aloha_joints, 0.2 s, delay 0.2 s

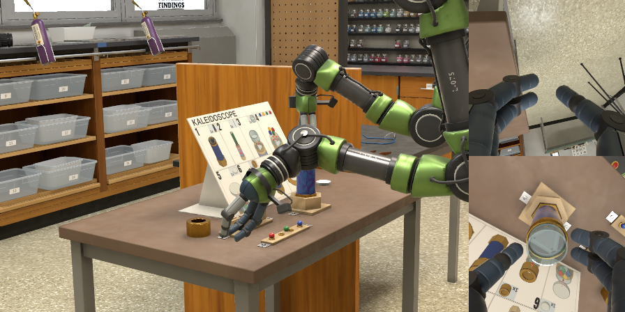R joints -21 21 101 -36 -101 -128, 580 -97 184, -1 1 -100, -70 71 1, 52, tips 0 -35 145, 12 34 146, -12 34 146. L joints 17 -22 124 -50 -64 -89, 410 417 91, 47 26 -84, -6 96 27, 19, tips 0 19 145, 12 -17 147, -12 -17 147. Torso joints 669. Base. Camera -581 1553 540, 64 -74 -19, -76 -65 -2
[0.292, -0.385, 2.157, -0.881, -1.115, -1.552, 0.15, 0.000, 0.019, 0.145, 0.012, -0.017, 0.147, -0.012, -0.017, 0.147, -0.365, 0.374, 1.767, -0.634, -1.770, -2.236, 0.41, 0.000, -0.035, 0.145, 0.012, 0.034, 0.146, -0.012, 0.034, 0.146, 0.669, 0.000, 0.000, 0.000]

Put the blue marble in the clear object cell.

[0.173, -0.306, 2.178, -0.708, -1.558, -1.257, 0.16, 0.000, 0.020, 0.145, 0.012, -0.018, 0.147, -0.012, -0.018, 0.147, -0.365, 0.392, 1.823, -0.664, -1.817, -2.278, 0.42, 0.000, -0.035, 0.145, 0.012, 0.035, 0.146, -0.012, 0.034, 0.146, 0.669, 0.000, 0.000, 0.000]
